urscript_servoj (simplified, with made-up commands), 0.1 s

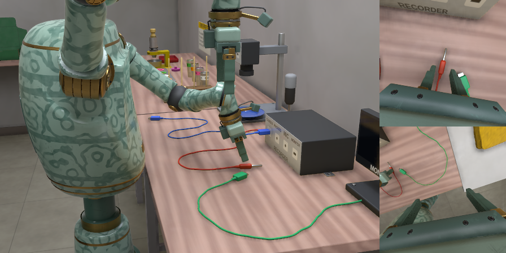R joints -6 133 24 113 164 -100 64, 350 -322 370, 0 0 -100, 0 -100 0, 110. L joints 49 12 -61 98 76 -126 108, 460 30 48, 31 0 -95, 1 -100 0, 35. Torso joints 465. Base. Camera 213 -1271 591, 6 95 -32, 100 -7 -2
right: servoj([-0.1116, 2.3238, 0.4193, 1.9728, 2.8598, -1.7383, 1.1143])
right: rq_move(0)
left: servoj([0.8541, 0.2055, -1.0693, 1.7071, 1.3198, -2.2020, 1.8908])
left: rq_move(175)
set_torso([0.465])
set_base([0.000, 0.000, 0.0000])

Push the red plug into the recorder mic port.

left: servoj([0.8365, 0.2152, -1.0713, 1.6948, 1.2726, -2.1420, 1.8377])
left: rq_move(184)
set_base([0.000, 0.000, 0.0001])
